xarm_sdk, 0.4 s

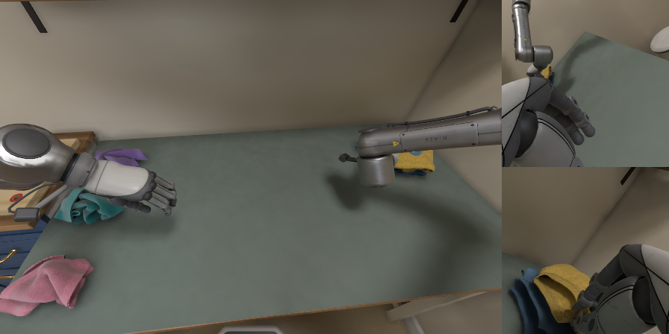R 655 -434 853, 42 -37 -83, 61 -55 56, 0, tips 18 47 133, 23 60 136, 6 58 135, -11 54 132. L 398 217 932, 17 -15 -97, 0 99 -15, 35, tips 14 -25 134, 25 -76 136, 6 -76 136, -11 -77 132. Base. Head 0 46. Camera 135 0 1342, 69 0 -72, 0 -100 0
right.set_servo_cartesian([655.3, -433.5, 853.5, 145.7, -0.2, 48.1])
right.set_gripper_position(0)
right.move_thumb(18.0, 46.7, 132.6)
right.move_index(23.4, 59.5, 136.1)
right.move_middle(5.8, 58.0, 134.7)
right.move_ring(-11.2, 53.8, 131.7)
left.set_servo_cartesian([398.0, 216.7, 932.5, -171.1, 9.8, -178.6])
left.set_gripper_position(288)
left.move_thumb(14.3, -25.1, 134.5)
left.move_index(24.7, -76.4, 135.7)
left.move_middle(6.4, -76.4, 135.8)
left.move_ring(-11.2, -76.9, 131.6)
base.move(0.0, 0.0, 0.0)
head.move(0.1, 45.9)

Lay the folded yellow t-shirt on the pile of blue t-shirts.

right.set_servo_cartesian([656.0, -433.2, 858.9, 145.7, -0.2, 48.1])
right.set_gripper_position(124)
right.move_thumb(15.4, 32.5, 134.5)
right.move_index(24.8, 67.4, 134.7)
right.move_middle(6.6, 67.1, 134.9)
right.move_ring(-11.2, 67.1, 131.7)
left.set_gripper_position(290)
left.move_thumb(14.8, -25.7, 134.5)
left.move_index(24.7, -76.5, 135.6)
left.move_middle(6.4, -75.6, 135.7)
left.move_ring(-11.7, -76.4, 131.5)
base.move(0.0, 0.1, 0.0)
